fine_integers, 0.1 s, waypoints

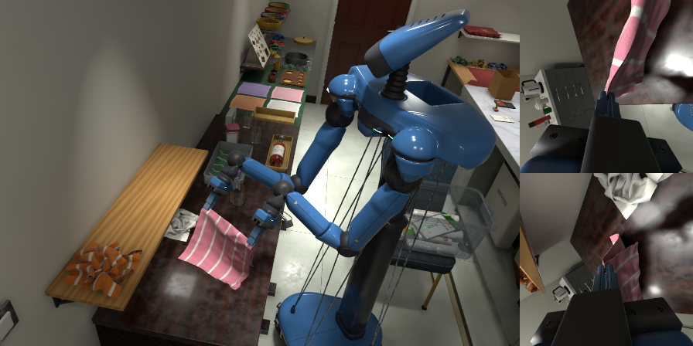R 619 -193 204, 58 30 -76, -67 -34 -66, 2. L 504 39 204, 58 30 -76, -68 -35 -65, 2. Base. Camera 879 1018 1247, -30 -76 -57, -95 31 7
61863,-19323,20356,-21198,13026,-4819,237,50426,3890,20430,-21277,12997,-4804,238,0,0,0

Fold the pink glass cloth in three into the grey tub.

61589,-20694,24768,-20786,13453,-5179,229,52865,3609,24873,-20802,13401,-5196,270,9,-43,2
